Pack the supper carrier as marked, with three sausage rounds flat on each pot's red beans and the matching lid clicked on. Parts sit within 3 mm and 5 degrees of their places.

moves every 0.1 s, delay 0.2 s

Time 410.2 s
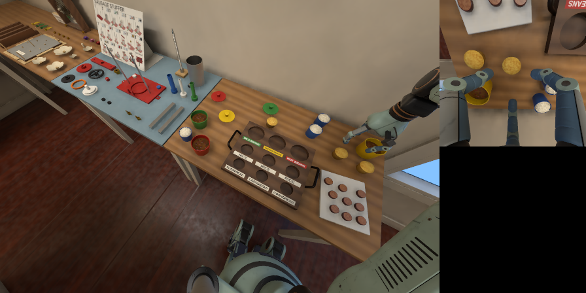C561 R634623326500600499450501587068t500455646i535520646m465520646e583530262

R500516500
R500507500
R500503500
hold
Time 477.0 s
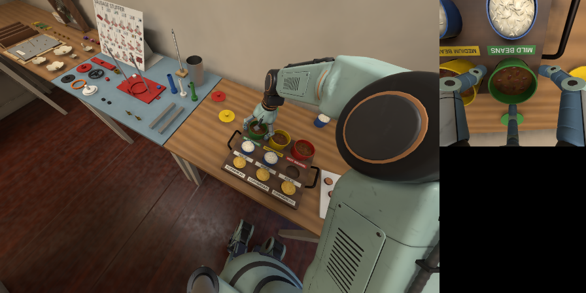C561 R544634353498600506452493588100t500442647i550529647m450529647e549529274

R542483492
R550492490
R554497489499500500500
R554499490
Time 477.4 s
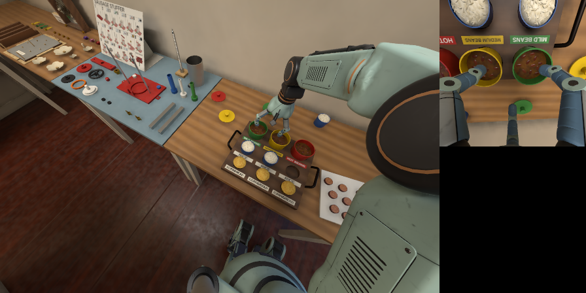C561 R558625350498600506452494588101t500442647i551529647m449529647e553525269

R554500490499500499500
R553500490
R554500490
R554500490499500499500
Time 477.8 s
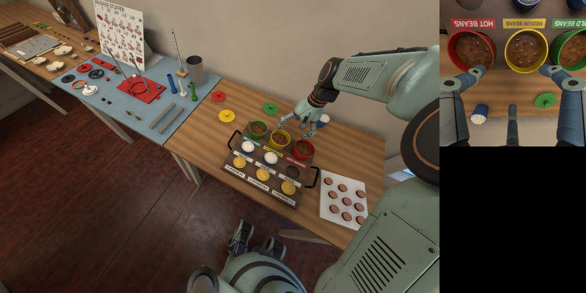C561 R581624346498600504452495588101t500442647i551529647m449529647e562525267

R554501490
R553500490
R554500489499500499500
R553500490
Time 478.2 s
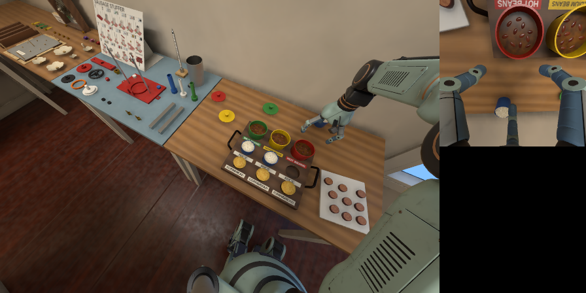C561 R605624341498600503452496588101t500442647i551529647m449529647e571528267

R554501490
R554500490500500499500
R555500490499500498500
R553501490
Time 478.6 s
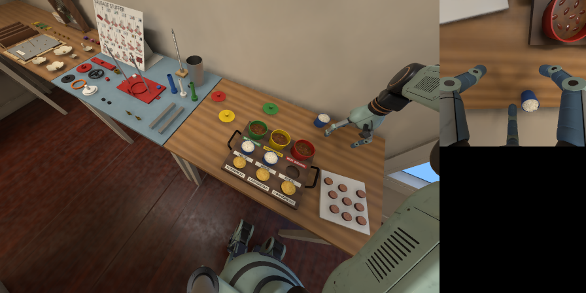C561 R629624336499600503452497588101t500442647i551529647m449529647e581533267

R553502490
R554502490
R549504491500500499500
R539507493
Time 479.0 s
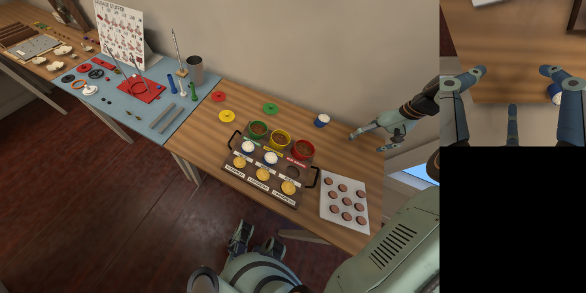C561 R652625331500600501452499588101t500442647i551529647m449529647e593544268

R526509495
R515510497
R506506499
hold
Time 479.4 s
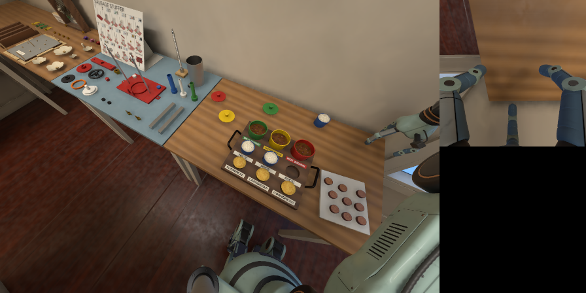C561 R667628328500600501452499588101t500442647i551529647m449529647e603558268

hold
hold
B500501500
B501504500
B503510500
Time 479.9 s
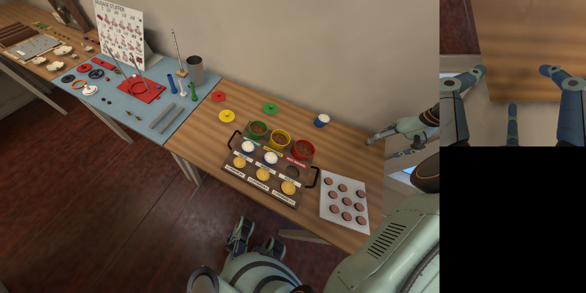C561 R668629328501600501452499588101t500442647i551529647m449529647e604559269

B505515500
R499500502 B506520500
R500500501499500500500 B507525500
B508528500
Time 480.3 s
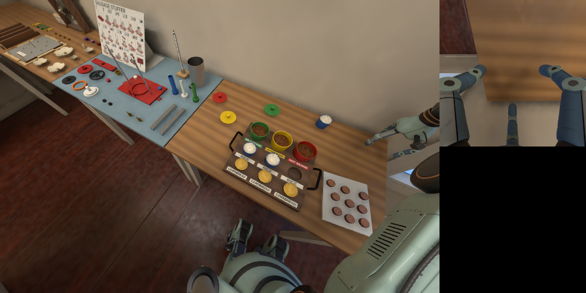C561 R668629328501600501452499588101t500442647i551529647m449529647e604559269

B510531499
B511534499
B511536500
B511537500
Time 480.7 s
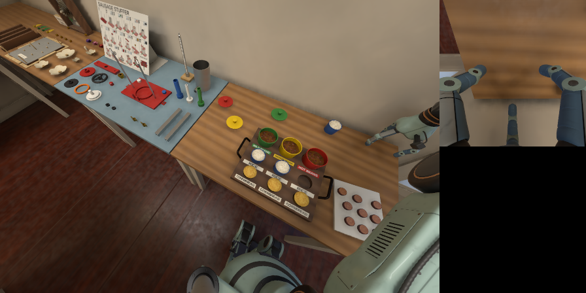C561 R668629328501600501452500588101t500442647i551529647m449529647e605560269

B511537500
B511536500
R500500500 B510534500
B510532500
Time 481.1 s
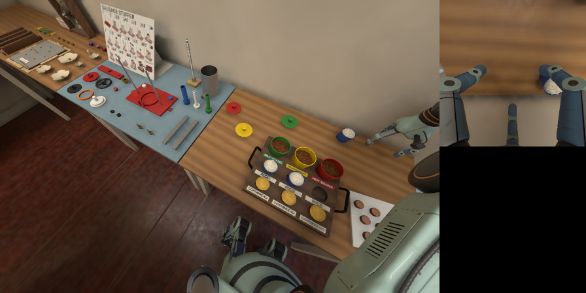C561 R668629328501600501452500588101t500442647i551529647m449529647e605560269

B509530500
B508527500
B507522499
B505518499
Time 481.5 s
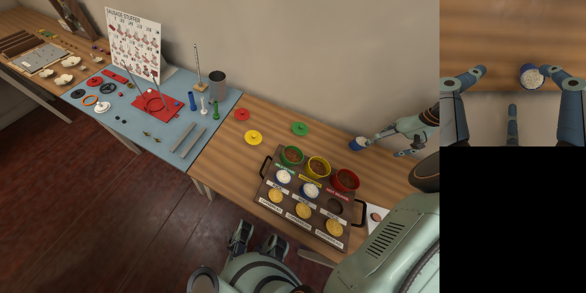C561 R668629328501600501452500588101t500442647i551529647m449529647e605560269

B504513500
B502508500
hold
hold
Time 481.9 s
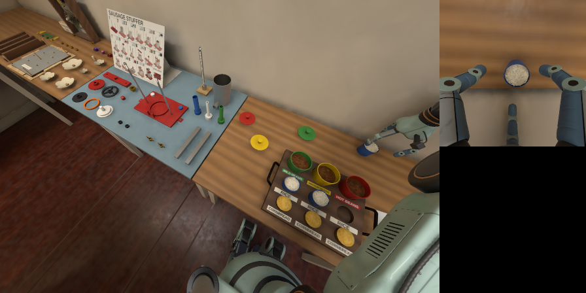C561 R668629328501600500452500588101t500442647i551529647m449529647e605560269

hold
hold
hold
R498508502t500507500i494497500m506497500
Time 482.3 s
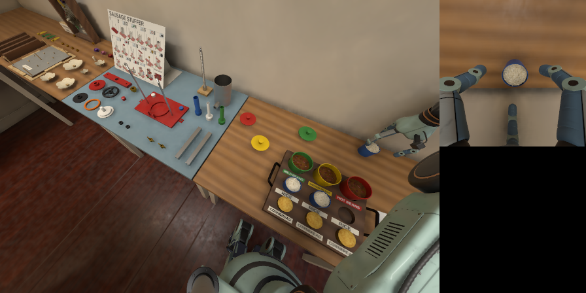C561 R668629328501600501452500588101t500442647i551529647m449529647e604560269

R497516503i490494500m510495500
R498522502i491495500
R499523501t500504500i496498500m504498500
R500519500t500498500i498499500m502499500
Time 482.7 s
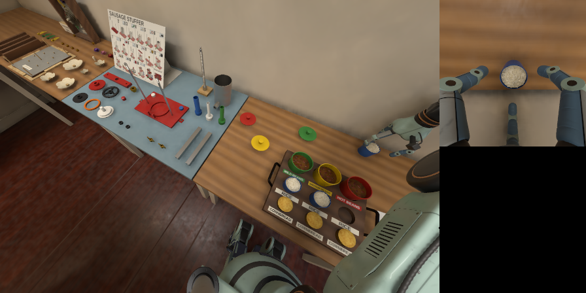C561 R668632329501600501452500588090t500447647i546526647m454527647e604561269

R500512500t500504500i491495499m509495499
R500505500t500502500i497498500m503498500
Rt500509500i492495499m508495499
R500500500t500502500i504502500m497502500
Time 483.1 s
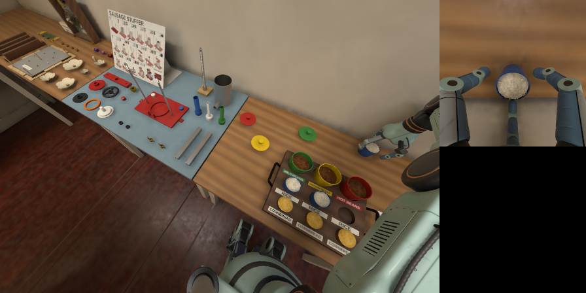C561 R667640329500600500452500588080t500449647i540523647m460523647e605563270

Rm496502500
hold
Rt500506500i494497500m506497500
Rt500512500i490494500m510494500
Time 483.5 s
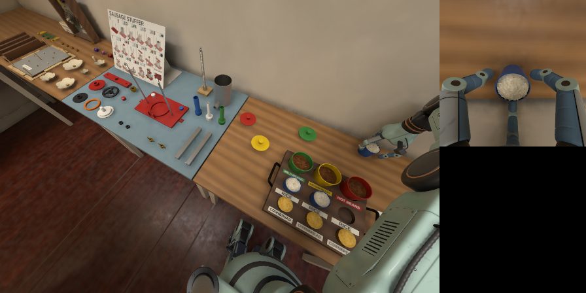C561 R667640329501600501452500588074t500454647i538522646m462522646e605563270

Rt500512500i490494500m510494500
Rt500502500i498499500m502499500
Rt500505498i493496498m507496498
Rt500508498i489494497m511494497
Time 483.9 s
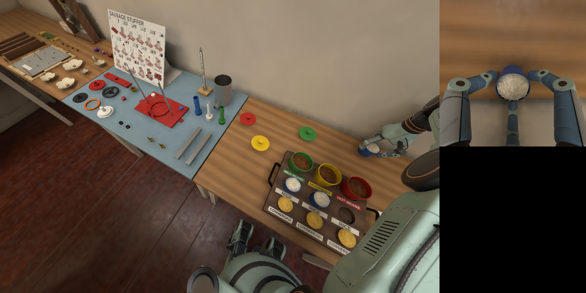C561 R667640329501600501452500588057t500463647i532518647m468518647e605563270

R500498500t500509498i488494497m512493497
R500490500
R500479500i490494497
R498468498501501499500
R495460494500502500500
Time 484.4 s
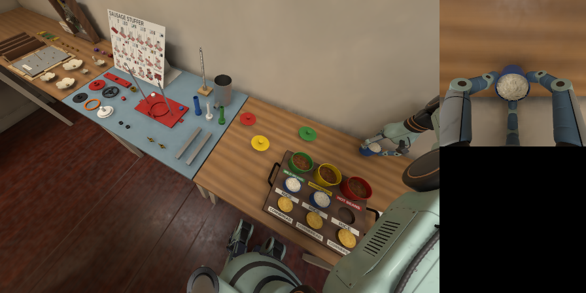C561 R667638329501600501452500588053t500465646i530517646m470517646e605562270

R487461483500504500500
R478470471500506500500
R471481463500507500500
R469490461500508500500
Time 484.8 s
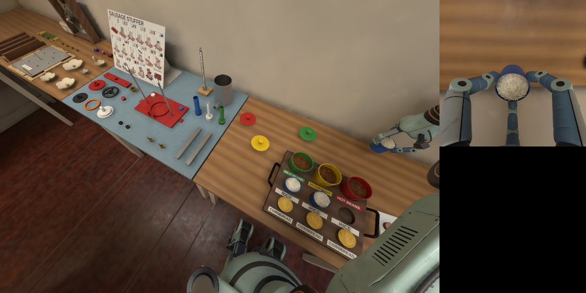C561 R663622324501600501456499590053t500465646i530517646m470517646e601551266

R468495460499508500500
R468498460499508501500
R467500459499508501500
R468500459499508501500
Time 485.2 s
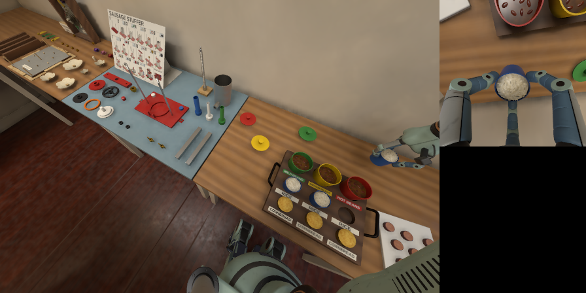C561 R648618305502600502468499595053t500465646i530517646m470517646e585524252

R468499460499508501500
R468499460500508500500
R468500459500508500500
R468501459499508501500
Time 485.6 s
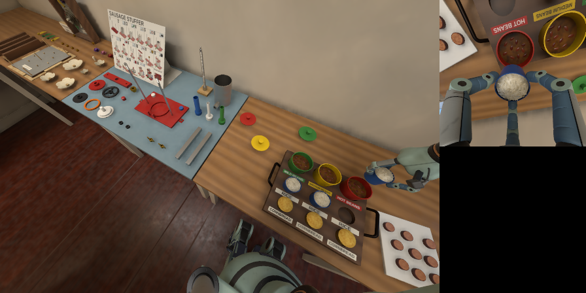C561 R636618290502600501479499598053t500465646i530517646m470517646e576515243

R469503460499508501500
R469506461499508501500
R473511467499507500500
R479515473499506500500
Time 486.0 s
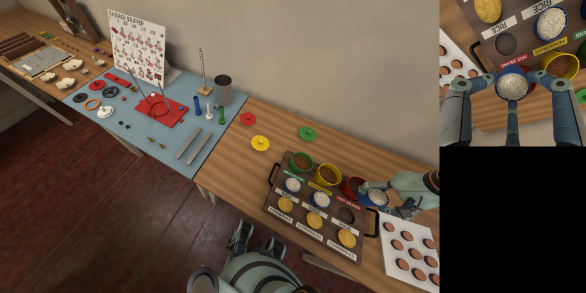C561 R622619272502600502490499600053t500465646i530517646m470517646e564507232

R488515484
R495513493500502501500
R498508498
hold
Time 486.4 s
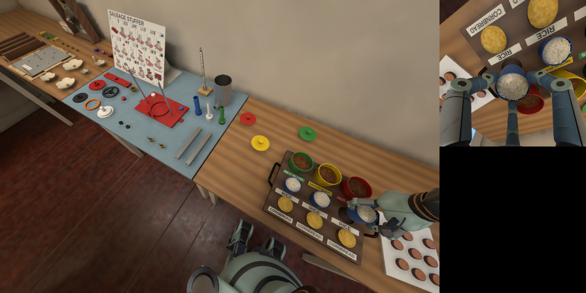C561 R614626262502600501498499600053t500465646i530517646m470517646e558505227

hold
hold
R502509500499500500500
R504518500
R503523500
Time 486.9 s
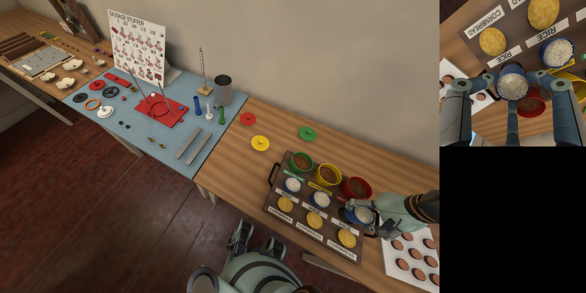C561 R614627262502600501498499600053t500465646i530517646m470517646e559505228

R501522500
R500517500
R500510500
hold
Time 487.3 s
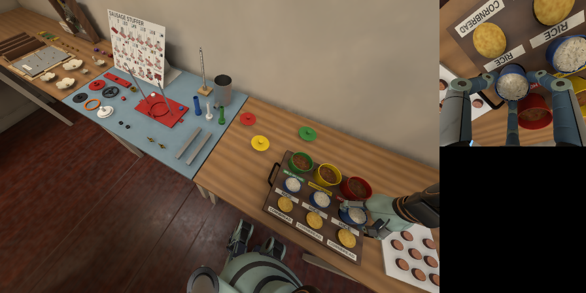C561 R615636262502600500498500600053t500465646i530517646m470517646e565508233

R499501500
hold
R500500500
Rt500506499i492496498m508495498
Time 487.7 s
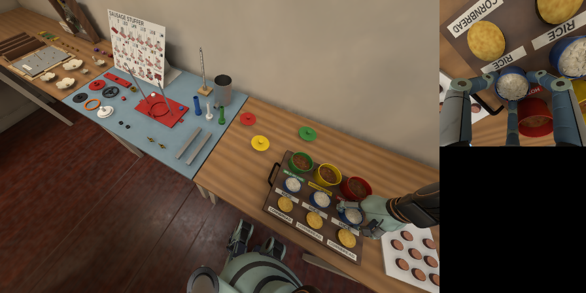C561 R615639262502600500498500600053t500465646i530517646m470517646e567509234

R500501500t500502499i497499499m503498499
Rt500499500i501501500m499501500
Rt500497500i503502500m497502500
Rt500495500i505502500m496503500
Rt500488500i510506500m490506500
R500499500t500491500m492505500
R500490500500499500500t500495500
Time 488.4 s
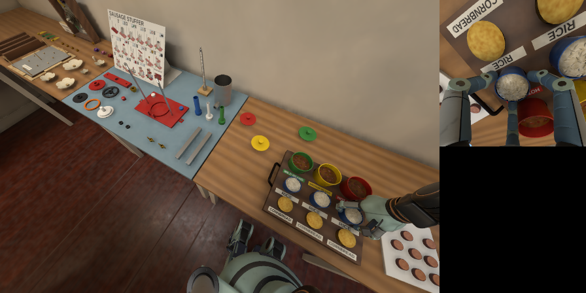C561 R615639262502600500498500600060t500462646i533518646m467519647e567509234

R501480500500498500500
R504475499500494500500
R508474498500490500500
R512482497500486500500
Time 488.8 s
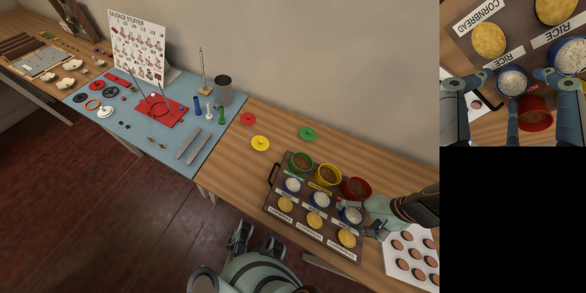C561 R615635262502600500497500600078t500453646i541523646m460523647e564507232

R514491497500483500500
R515496497499482501500
R516497496499482501500
R516498496500482500500
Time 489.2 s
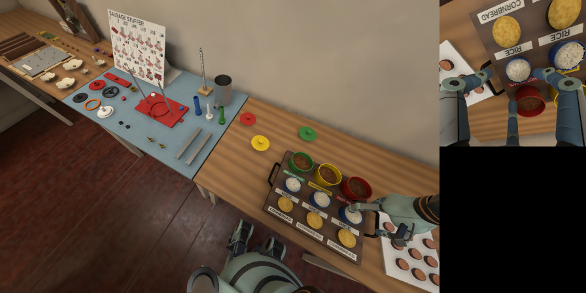C561 R619627261502600501477500597078t500453646i541523646m459523647e562506229

R515498496500482500500
R515499496500482500500
R516500496500482500500
R516500497500482500500
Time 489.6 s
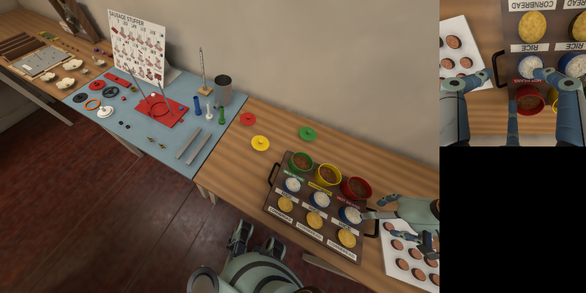C561 R626626259501600500451500587078t500453646i541523646m459523647e566507231

R516500496500482500500
R516500496500482500500
R515501496500482500500
R515501496500482500500
